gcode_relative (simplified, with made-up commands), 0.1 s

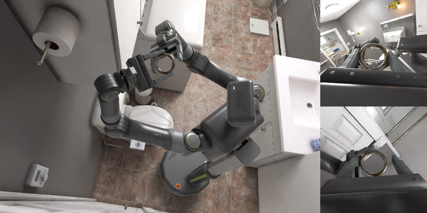R 339 237 1838, -75 61 27, -39 -73 57, 90. L 335 246 1850, -15 -99 -2, -90 15 -42, 70. Camera 44 569 2459, 27 -31 -91, -61 -78 9

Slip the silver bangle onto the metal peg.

T1 G91 G1 X2.6 Y-8.5 Z-8.5
T2 G91 G1 X0.1 Y-0.1 Z-0.3 A0.0 B0.0 C0.0 S60.1
